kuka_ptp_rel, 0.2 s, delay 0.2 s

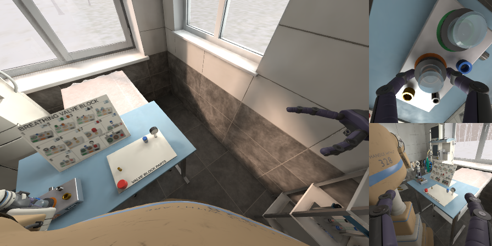R joints 20 78 -8 100 -70 66 132, 301 -303 470, -1 98 -19, 99 -2 -12, 126, tips 0 -74 146, 0 74 147. L joints 5 21 94 72 -71 -97 -130, 98 636 71, 0 0 -100, 29 96 0, 52, tips 0 35 146, 0 -34 147. Torso joints 755. Base. Camera 88 5 728, 62 4 -78, 7 -100 0

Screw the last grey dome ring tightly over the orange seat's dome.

L: PTP_REL {A1 -0.03, A2 -0.12, A3 -0.14, A4 0.20, A5 0.64, A6 0.02, A7 0.87}
L: GRIP(54.6)
L: SET_thumb({thumb_x 0.0, thumb_y 10.4, thumb_z 1.6})
L: SET_index({index_x 0.0, index_y -13.1, index_z 2.0})
